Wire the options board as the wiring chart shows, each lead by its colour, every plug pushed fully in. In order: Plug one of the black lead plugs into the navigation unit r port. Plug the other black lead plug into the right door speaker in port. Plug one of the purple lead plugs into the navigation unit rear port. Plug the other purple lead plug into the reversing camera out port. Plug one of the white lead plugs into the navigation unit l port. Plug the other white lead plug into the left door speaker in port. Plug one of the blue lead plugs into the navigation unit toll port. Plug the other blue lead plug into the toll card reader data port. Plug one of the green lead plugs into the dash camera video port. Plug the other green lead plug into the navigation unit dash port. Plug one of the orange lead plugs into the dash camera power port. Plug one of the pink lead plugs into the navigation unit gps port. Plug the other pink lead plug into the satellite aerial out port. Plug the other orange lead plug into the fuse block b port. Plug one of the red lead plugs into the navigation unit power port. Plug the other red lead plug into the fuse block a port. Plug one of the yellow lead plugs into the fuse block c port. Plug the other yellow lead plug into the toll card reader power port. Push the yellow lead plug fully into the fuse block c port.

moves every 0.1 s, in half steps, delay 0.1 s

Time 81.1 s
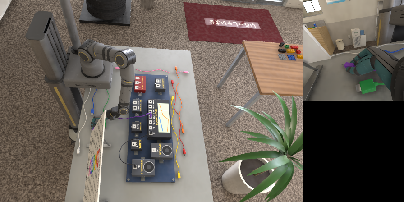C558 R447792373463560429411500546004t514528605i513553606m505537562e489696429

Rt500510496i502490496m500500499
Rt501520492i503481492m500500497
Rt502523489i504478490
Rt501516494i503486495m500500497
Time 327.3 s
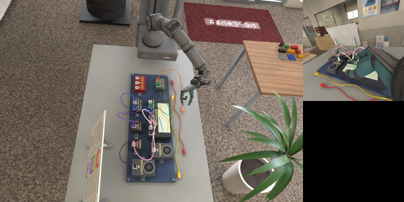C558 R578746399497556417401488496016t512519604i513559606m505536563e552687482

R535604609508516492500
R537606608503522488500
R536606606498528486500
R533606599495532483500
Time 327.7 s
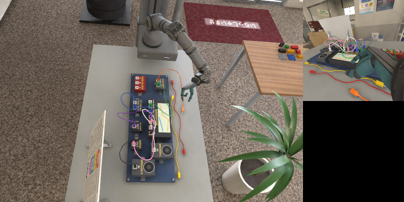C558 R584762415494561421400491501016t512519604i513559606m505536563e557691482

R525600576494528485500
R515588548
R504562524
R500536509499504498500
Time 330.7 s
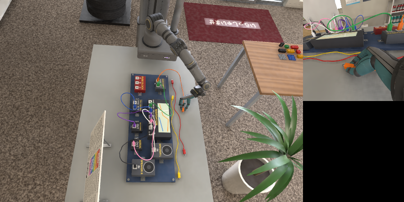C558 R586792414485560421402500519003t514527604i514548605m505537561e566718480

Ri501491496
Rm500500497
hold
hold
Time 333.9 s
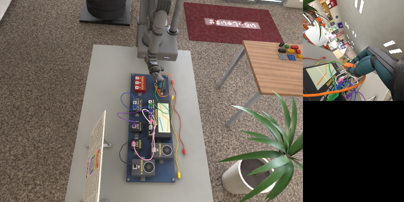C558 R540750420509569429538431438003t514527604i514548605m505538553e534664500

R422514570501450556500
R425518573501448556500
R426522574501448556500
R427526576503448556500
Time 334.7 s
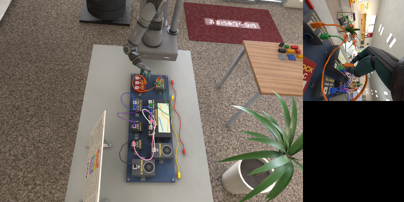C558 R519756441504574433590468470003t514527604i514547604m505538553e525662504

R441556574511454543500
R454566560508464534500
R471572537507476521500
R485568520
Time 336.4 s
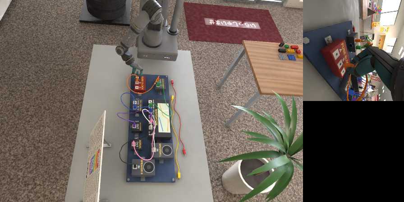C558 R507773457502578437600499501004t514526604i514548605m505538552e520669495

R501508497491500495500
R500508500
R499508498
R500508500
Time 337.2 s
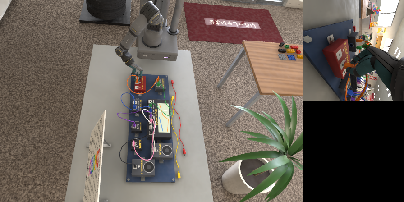C558 R508776457504574433600497502004t513527604i514548605m505538552e517671492

R499504498
Rt503513496i502488495m500500501
Rt503515495i502485494
Rt503518493i503483492
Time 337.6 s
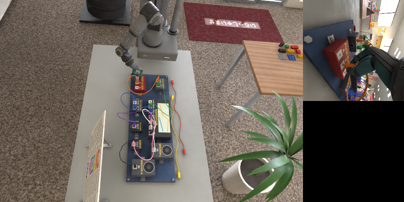C558 R508776457504574433600497502004t514527604i514548605m505538552e517672492

Rt502520492i503481491
Rt503523490i505479489
Rt503523490i505478489
hold
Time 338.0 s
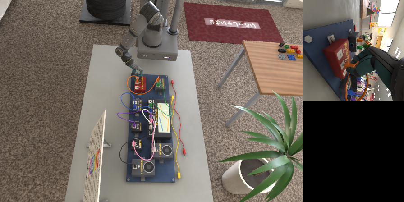C558 R508776457504574433600497502003t514527604i514547604m505538553e517672492

hold
hold
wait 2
R499506498t503526488i505475486
R497510499t503529486i506473484
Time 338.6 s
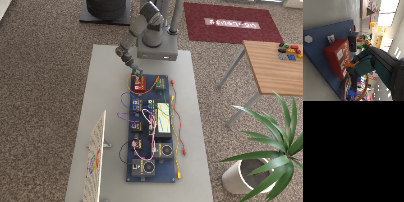C558 R508776457504574433600497502003t514527604i513548605m505538553e517672492

R497514499t503529485i506472483
R495516498t504529485
R492520497500500500500
R492522497
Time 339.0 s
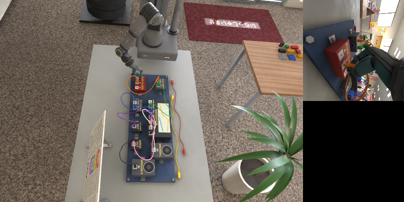C558 R507777457504574433600497502002t513528603i513548605m505538553e517673491

R492522497
R495520498
hold
Rt506526487
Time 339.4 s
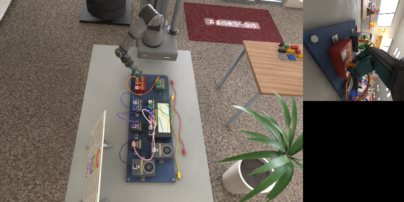C558 R507779457504574433600496502001t512530603i513549605m505538553e516675489

hold
hold
Rt505527486
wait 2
R497506497t503514495i503483493
R499502498t501500500i500499500
R499502498t501499500i500501500
Rt501498500
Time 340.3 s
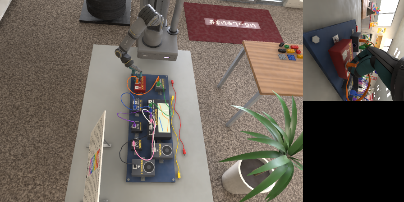C558 R507779457504574433600496502002t510530603i513551605m505538553e515675489

Rt500498500i500501500
Rt500498500
Rt500498500i500501499
R499496503
R498482516
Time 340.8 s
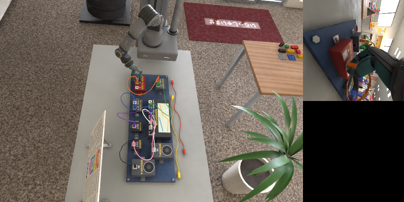C558 R507779457504574433600497502006t511527603i513553605m505538553e516675489

R499462533
R502438545502500499500
R509420544503498497500t501495501i500504501m500500502
R525404517509496491500t501494501m500500503
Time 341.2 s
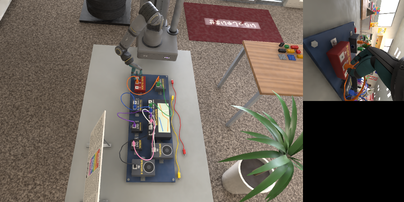C558 R507775460503574433600497502007t511526603i513554605m505538553e516671493

R542394486517494488500t501495501i500504500m500499503
R559390454526494484500t501497501i500502500m500499506
R569390434531492482500m500499506
R575396423535492480500m500500505
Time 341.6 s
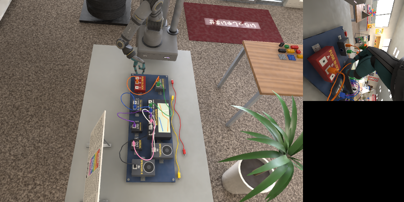C558 R512761461508578438600492503015t512520604i513558605m505537557e522661507

R581402416538492481500m500500502
R586410412541492484500m500500501
R590418408544492485500
R597428402545490489500
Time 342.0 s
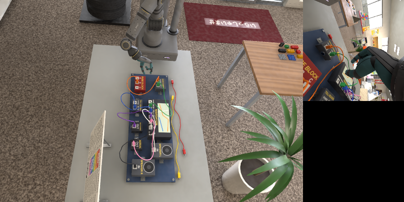C558 R523746450518587455598482505016t512520604i513559605m505536562e527658512

R601440398544492491500
R605458397541492495500
R609474395539492498500
R609492395533492501500
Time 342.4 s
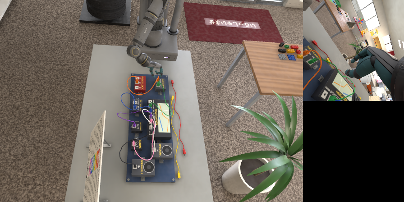C558 R538736436524594477597476505016t512520604i513559605m505536562e532661504

R609508395527492501500
R606528398521490502500
R600542405514490502500
R584550419507492501500
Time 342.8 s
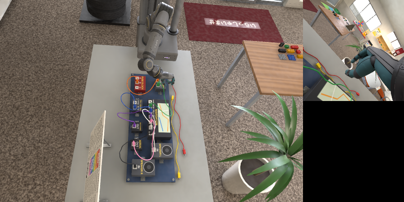C558 R552735422524597492597476505016t512520604i513559605m505536562e537672490

R566548438503494501500
R541534460500496500500
R521520478
hold
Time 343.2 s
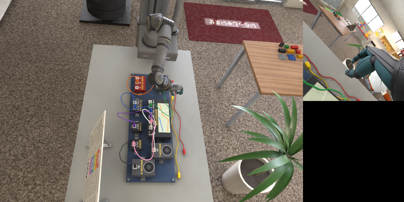C558 R565743410523597499597477509016t512520604i513559605m505536562e540684480

hold
hold
hold
hold
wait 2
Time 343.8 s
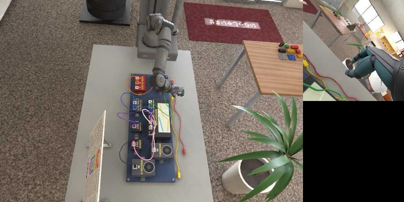C558 R567744409523597498597477509016t512520604i513559605m505536562e540686479

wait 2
B498496500
B493486501
B485471503
B479458505
B475451505
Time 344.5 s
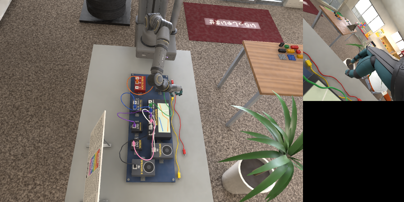C558 R562744411523597499597478510016t512520604i513559605m505536562e535686482

B476452505
B479459504
R502500499 B486472503
hold
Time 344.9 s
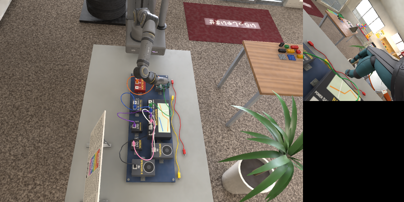C558 R545744422523597499597477511016t512520604i513559605m505536562e517686491

hold
hold
hold
hold
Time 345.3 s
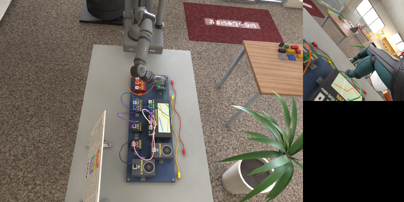C558 R542744423523597499597477511016t512520604i513559605m505536562e514686493

hold
hold
R517516519514500502500
R535536539528500505500
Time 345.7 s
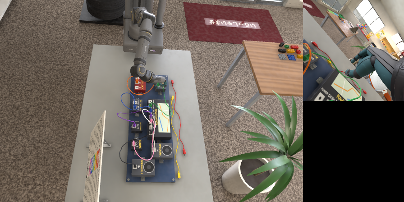C558 R542744423523597499597477511016t512520604i513559605m505536562e514686493

R558558562545500508500
R573572575556500512500
R579580585560500517500
R583584588561498519500
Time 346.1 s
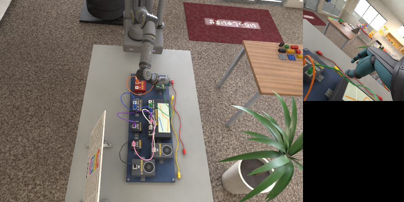C558 R550752432519596520598479506016t512520604i513559605m505536562e518688492

R584584592560498522500
R584586592557496525500
R584586590553496527500
R577588584547494527500
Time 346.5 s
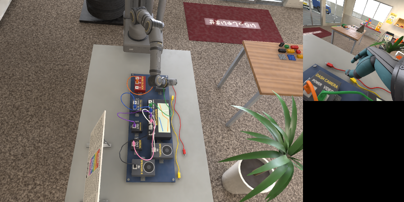C558 R563765446508587549599489503016t512520604i513559605m505536562e525695491

R559584564534494522500
R535578539
R515556520510498507500
R503534507
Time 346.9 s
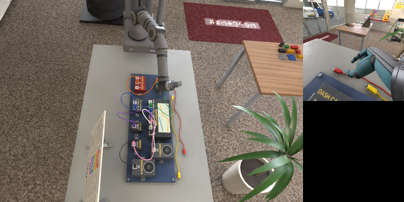C558 R571777456497577564600500505016t512520604i513559605m505536562e532706491

hold
hold
hold
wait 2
R498514521497498499500
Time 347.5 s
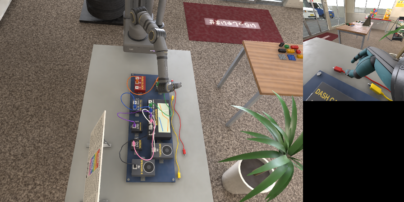C558 R572780457497576564600500505016t512520604i513559605m505536562e532709490

R498530540497496499500
R497546558497494499500
R497552563497494499500
R495552553
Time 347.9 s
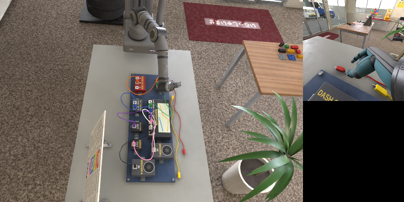C558 R572783461496577564600500506016t512520604i513559605m505536562e534707492

R497546538
R497534523
hold
hold
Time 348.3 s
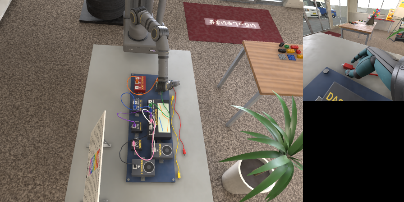C558 R571791468496578563600500508016t512520604i513559605m505536562e536707493

Rt501502500i500497500
Rt500504500i500495500
Rt500504500i500495500
Rt499504500i500495500
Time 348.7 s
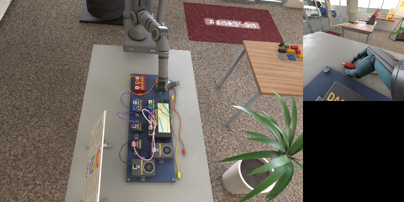C558 R571792468495578563600500508013t513521604i513557605m505536562e536707493

R498500501t499504500i500495500
Rt499504500i500494500
Rt499504500i500494500
Rt499505500i500494500
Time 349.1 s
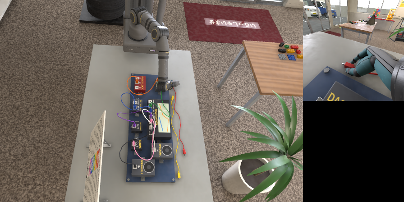C558 R571792468495578563600500508006t513525605i513551606m505536562e536707493

Rt500504499i501494498
Rt501514495i503485493m500500499
Rt502523490i505477488m500500497
Rt502527488i505475487
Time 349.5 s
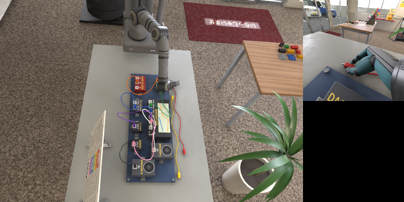C558 R571792468495578563600500508003t514526605i513548605m505536562e536707493

Rm500500497
Rt501519492i503482492m500500497
Rt500511496i502489496
Rm500500497
